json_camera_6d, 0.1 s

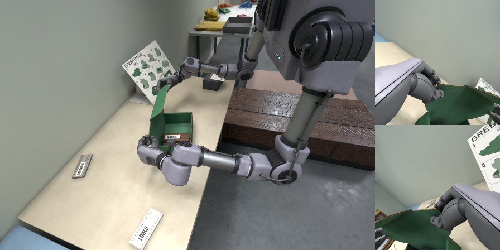R -139 -169 971, -17 84 -52, -98 -8 18, 5, tips 15 34 124, 21 54 126, 5 54 125, -11 52 122, -29 54 110. L -152 54 736, -9 -48 87, 99 -13 4, 4, tips 15 -37 125, 21 -59 125, 5 -54 126, -11 -54 122, -29 -54 110. Base. Camera 714, -7 -72 -68
{"right": {"position": [-0.139, -0.169, 0.971], "rotation": [-0.111, -0.536, -0.837, -0.979, -0.084, 0.184], "gripper": 0.005, "thumb": [0.015, 0.034, 0.124], "index": [0.021, 0.054, 0.126], "middle": [0.005, 0.054, 0.125], "ring": [-0.011, 0.052, 0.122], "little": [-0.029, 0.054, 0.110]}, "left": {"position": [-0.152, 0.054, 0.736], "rotation": [-0.093, -0.867, -0.490, 0.991, -0.128, 0.037], "gripper": 0.004, "thumb": [0.015, -0.037, 0.125], "index": [0.021, -0.059, 0.125], "middle": [0.005, -0.054, 0.126], "ring": [-0.011, -0.054, 0.122], "little": [-0.029, -0.054, 0.110]}, "base": [0.000, 0.000, 0.000]}

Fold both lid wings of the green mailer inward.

{"right": {"position": [-0.139, -0.170, 0.971], "rotation": [-0.111, -0.536, -0.837, -0.979, -0.084, 0.184], "gripper": 0.000, "thumb": [0.015, 0.037, 0.124], "index": [0.020, 0.051, 0.126], "middle": [0.005, 0.051, 0.125], "ring": [-0.011, 0.053, 0.121], "little": [-0.029, 0.052, 0.110]}, "left": {"position": [-0.152, 0.054, 0.736], "rotation": [-0.094, -0.867, -0.490, 0.991, -0.128, 0.037], "gripper": 0.000, "thumb": [0.015, -0.037, 0.124], "index": [0.021, -0.055, 0.126], "middle": [0.005, -0.052, 0.125], "ring": [-0.011, -0.054, 0.121], "little": [-0.029, -0.052, 0.110]}, "base": [0.000, 0.000, 0.000]}
